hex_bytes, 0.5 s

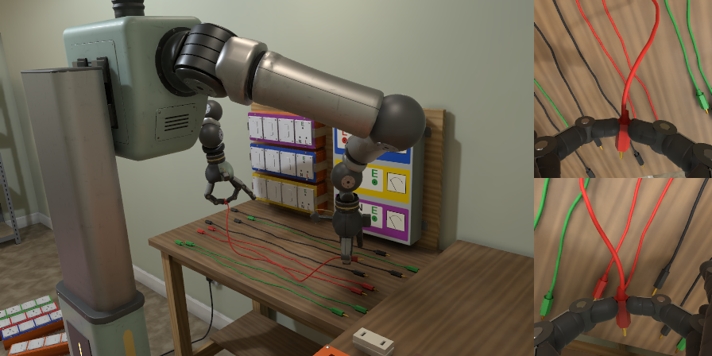R 181 545 1070, 3 100 10, 28 -10 95, 6, tips 0 -13 129, 23 80 145, 0 10 131, -23 84 143. L -166 488 1410, 12 99 5, -95 13 -30, 6, tips 0 13 129, 23 -90 138, 0 -10 131, -23 -91 138. Base. Camera 626, -2 28 96, 100 6 0

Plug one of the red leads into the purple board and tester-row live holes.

912C077B47868553B6FFF8008008008007F28008008008008007B78238763E549586684EC4BFFF8007E57ED80081B81180082D7D980082A815800800800
